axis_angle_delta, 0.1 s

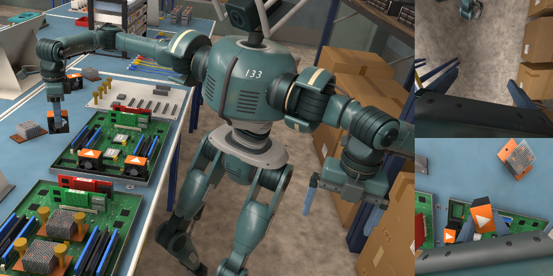R 386 -453 127, 0 0 -100, -54 -84 0, 37. L 351 408 219, 0 0 -100, -26 97 0, 110. Base. Camera 962 453 679, -74 -45 -50, -57 81 12

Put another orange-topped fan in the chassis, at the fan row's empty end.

right position: 2.6 5.5 -1.0; rotation: 0.03 -0.01 -1.00 15.5; gripper: 2.8
left position: 0.0 0.0 0.0
